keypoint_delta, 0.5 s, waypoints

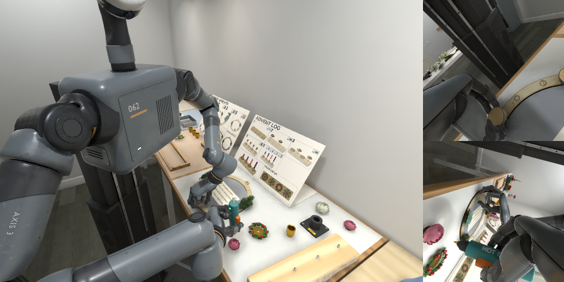R 62 537 475, 76 39 52, -57 -1 82, 33, tips 16 19 124, 26 69 125, 6 68 125, -13 42 60. L -57 651 666, 0 100 1, 97 0 25, 30, tips 16 -21 123, 25 -69 125, 6 -68 125, -13 -42 62. Base. Camera 680, -1 47 88, 100 1 0

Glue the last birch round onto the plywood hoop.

R500499502491500512509500486t500510499i500495499m500495498r500500500 L501507500494501499503501501i500500500m500500500r500500500 B500500500
